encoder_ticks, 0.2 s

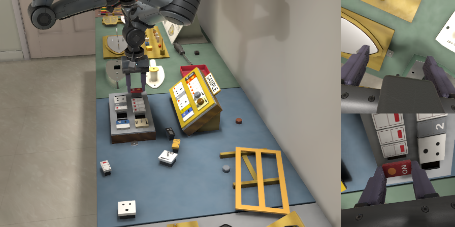R joints 68 17 -116 114 -67 -32 99, 244 -61 83, -1 0 -100, -100 6 1, 43. L joints -25 1 14 131 0 -100 -5, 292 357 151, 10 14 -99, 14 -98 -12, 94. Torso joints 560. Base. Camera 80 -1340 789, 19 82 -54, 97 -23 0
2823,2237,723,3344,1281,1685,3177,43,1763,2056,2210,3539,2052,915,1989,94,560,0,0,2048

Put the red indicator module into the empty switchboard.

2819,2237,721,3338,1285,1683,3171,31,1763,2056,2210,3539,2052,915,1989,94,560,0,0,2048
